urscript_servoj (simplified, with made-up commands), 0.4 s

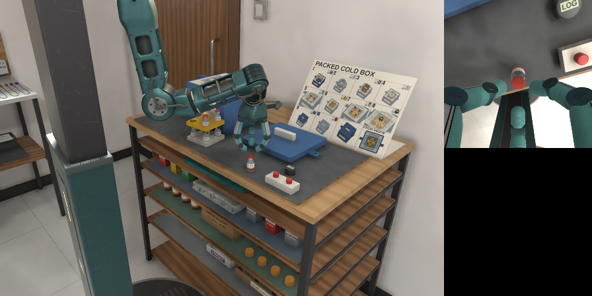R joints 33 0 111 41 -102 109, 371 -103 962, 0 1 -100, -63 -77 0, 33, tips 0 -25 152, 21 12 152, -21 12 152. Torso joints 839. Base. Camera -265 -881 1438, 50 75 -44, 83 -56 0
servoj([0.5739, 0.0044, 1.9286, 0.7167, -1.7806, 1.8948])
rq_move(199)
set_thumb([0.000, -0.025, 0.152])
set_index([0.021, 0.012, 0.152])
set_middle([-0.021, 0.012, 0.152])
set_torso([0.839])
set_base([0.000, 0.000, 0.0000])

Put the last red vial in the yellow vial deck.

servoj([0.5672, -0.0121, 1.8900, 0.7003, -1.7270, 1.8531])
rq_move(198)
set_middle([-0.021, 0.013, 0.152])
set_base([0.000, 0.000, 0.0001])
